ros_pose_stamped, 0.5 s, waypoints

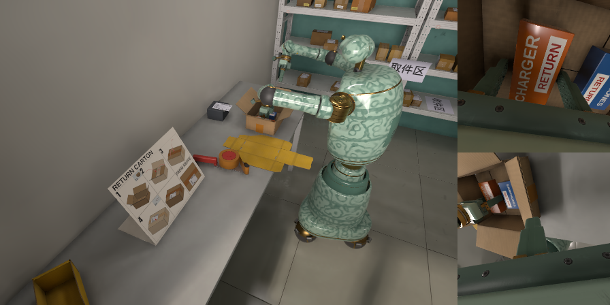R 608 -158 954, -12 48 -87, 19 -85 -50, 0. L 539 121 794, 1 0 -100, 21 -98 0, 75. Base. Camera -177 1398 1725, 48 -61 -63, -79 -62 0
right_pose: {position: {x: 0.6079, y: -0.1577, z: 0.9542}, orientation: {x: -0.960, y: -0.110, z: 0.032, w: 0.256}}
right_gripper: {position: 0.0000}
left_pose: {position: {x: 0.5392, y: 0.1214, z: 0.7937}, orientation: {x: 0.995, y: 0.104, z: 0.004, w: 0.001}}
left_gripper: {position: 0.0753}
base: {forward: 0.0000, left: 0.0000, turn_left: 0.000}

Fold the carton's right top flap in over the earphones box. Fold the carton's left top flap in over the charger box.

right_pose: {position: {x: 0.6074, y: -0.1571, z: 0.9545}, orientation: {x: -0.960, y: -0.110, z: 0.032, w: 0.254}}
left_pose: {position: {x: 0.5330, y: 0.1293, z: 0.9337}, orientation: {x: 0.995, y: 0.101, z: 0.006, w: 0.003}}
